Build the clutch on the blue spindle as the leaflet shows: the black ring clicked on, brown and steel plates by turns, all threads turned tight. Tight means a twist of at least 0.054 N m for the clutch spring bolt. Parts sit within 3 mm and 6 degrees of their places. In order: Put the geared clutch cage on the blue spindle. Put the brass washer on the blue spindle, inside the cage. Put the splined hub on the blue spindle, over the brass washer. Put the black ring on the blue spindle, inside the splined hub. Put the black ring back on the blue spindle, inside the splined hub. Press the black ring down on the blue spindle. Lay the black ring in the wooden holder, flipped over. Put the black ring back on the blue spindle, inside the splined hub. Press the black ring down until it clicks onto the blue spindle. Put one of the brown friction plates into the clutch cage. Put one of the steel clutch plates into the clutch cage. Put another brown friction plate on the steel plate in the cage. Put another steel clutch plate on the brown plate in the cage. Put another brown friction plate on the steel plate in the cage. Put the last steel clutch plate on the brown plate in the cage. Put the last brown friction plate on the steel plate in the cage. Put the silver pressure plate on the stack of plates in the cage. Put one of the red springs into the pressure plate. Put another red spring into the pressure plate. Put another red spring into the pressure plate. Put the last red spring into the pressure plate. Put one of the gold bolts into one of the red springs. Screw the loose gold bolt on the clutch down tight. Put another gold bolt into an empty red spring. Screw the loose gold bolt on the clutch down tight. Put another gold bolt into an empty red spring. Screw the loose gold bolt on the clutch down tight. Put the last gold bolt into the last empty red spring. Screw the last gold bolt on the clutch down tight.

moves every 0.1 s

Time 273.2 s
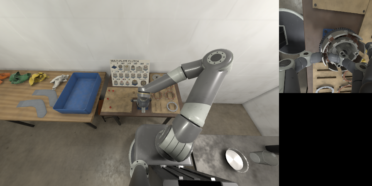C556 R513697347501599511499489599015t500479658i530607669m500517661r470609669e590567335

Rt500498500i500507495r500508494
Ri500514490m500503499r500512491
Rr500509493
Rr500505495
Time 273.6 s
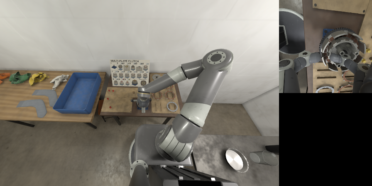C556 R513697347501599511499489599020t500477658i530620660m500521660r470617664e590567335

R500496500i500505496r500505496
R500489500r500510492e505495493
R502477500e508488485
R504464499r500505496e511478475
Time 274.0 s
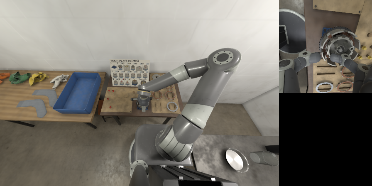C556 R514690347501599511499489599020t500477658i530624658m500521660r470624658e591564331

R513460498499500500500i500501499r500502498e518475464
R527465497e527479455
R542475497498501501500e527477445
R554487497497501501500e515467438
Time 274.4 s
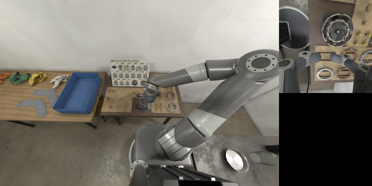C556 R527676346500600509500491600020t500477658i530625657m500521660r470625657e601553311

R561498496497501500500e503466439
R564504496497501500500e509482447
R567511496497501500500e521501458
R569522496497502500500e525512472
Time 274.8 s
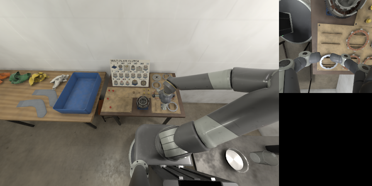C556 R556680344499600505501495600020t500477658i530625657m500521660r470625657e607546288

R566533495497501499500e524518484
R563543495497501499500e524524494
R555546496498501499500e523528502
R543544497e520528507
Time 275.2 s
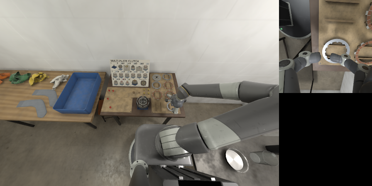C556 R582698341499600501503499600020t500477658i530625657m500521660r470625657e618556283

R527536498499500499500e515524510
R511524499e509517511
R503513501e503509509
R500505501e500503505
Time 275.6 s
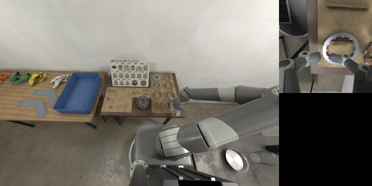C556 R588707341499600500503500600020t500477658i530625657m500521660r470625657e624564286

hold
hold
R500500500
R500503500
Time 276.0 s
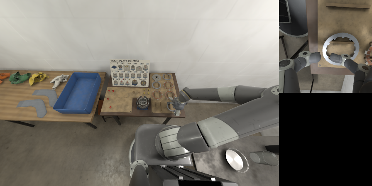C556 R588708341500600500503500600020t500477658i530625657m500521660r470625657e624564286

R499509500
R499513501
R499514500500500499500
R500511500
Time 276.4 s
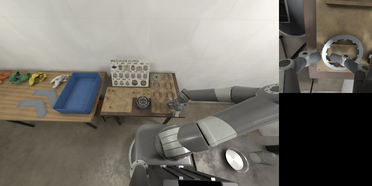C556 R587713341500600500503500600020t500477658i530625657m500521660r470625657e625568289

R500507500
R500504500
hold
hold
hold
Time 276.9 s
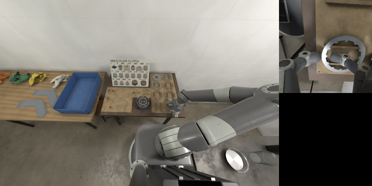C556 R587715341500600500503500600020t500477658i530625657m500521660r470625657e625569291

Rt500505500m500495500
hold
Rm500495500
Rt500504500m500495500
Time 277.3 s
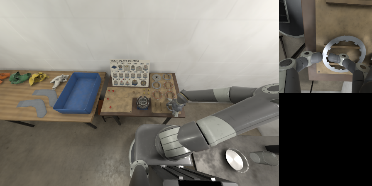C556 R587715341500600500503500600011t500481658i530625657m500516660r470625657e625569291

Rm500495500
Rt500503500m500495500
Rt500500499i500500501m500499499
Rt500501498i500496504m500496497r500496503
R500497500i500493506r500493506
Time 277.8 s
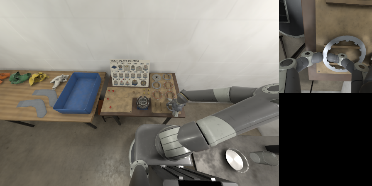C556 R587714341500600500503500600008t500482658i530624657m500513660r470624658e625569291

R500490500t500503499i500493506m500495498r500493506
R498479500500499500500i500492506r500492506e495485488
R494465501500496500500i500492506r500492506e490476483
R487456503501491500500i500493505m500495497r500493505
